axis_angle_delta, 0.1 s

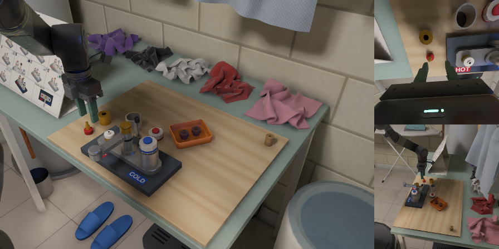R 477 405 90, 0 0 -100, 6 -100 0, 43. Base. Camera 119 -284 619, 59 52 -61, 66 -75 1

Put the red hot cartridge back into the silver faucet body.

position: 0.0 1.8 -0.8; rotation: 0.99 -0.15 0.07 0.3
base: 0.0 0.0 0.0
